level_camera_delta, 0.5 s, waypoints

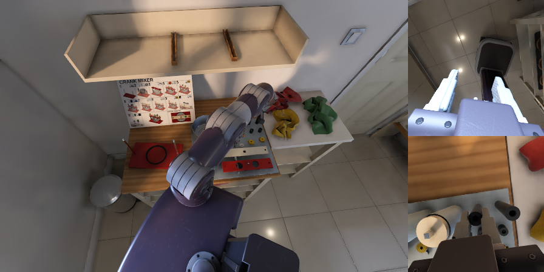R 289 778 638, -5 94 33, 99 1 13, 21. L -394 598 -172, 0 100 0, 40 0 92, 60. Base. Head -67 58. Camera 891, 0 85 53, 100 0 0

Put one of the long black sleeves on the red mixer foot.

R492447476500500500479 L500500500 B500500500 E501500
